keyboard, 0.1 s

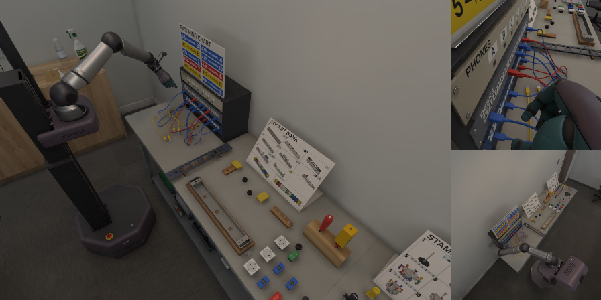R -328 855 1490, 45 86 26, 49 1 -87, 13, tips 15 27 124, 15 68 125, 6 43 72, -10 41 62, -22 40 57. Base. Camera 1842, 2 70 71, 100 -2 0

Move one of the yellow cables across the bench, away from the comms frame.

> a15 r2 w1 k1 j1 middle 0 1 1 little 0 0 1
